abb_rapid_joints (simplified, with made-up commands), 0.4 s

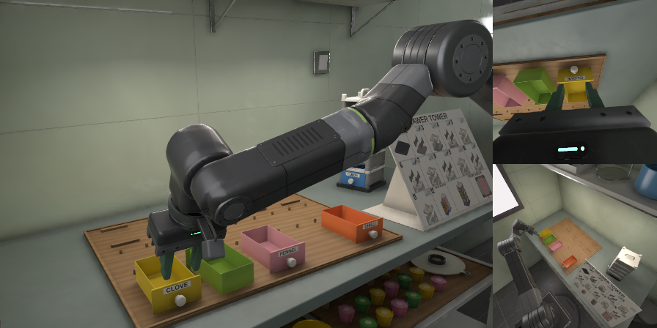R joints -75 78 28 -28 71 89, 412 703 96, 45 -4 -89, 9 100 0, 41. Torso joints 515. Base. Camera -127 965 410, 78 -58 -24, -60 -80 -3
MoveAbsJ [-74.9,77.9,28.2,-28.4,71.3,89.0], v10, fine, tool0;
g_MoveTo 40.5;
Set_torso [515.4];
Set_base [0.0,0.0,0.0];

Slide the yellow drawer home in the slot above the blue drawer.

MoveAbsJ [-74.5,80.5,28.3,-28.8,68.5,89.5], v100, fine, tool0;
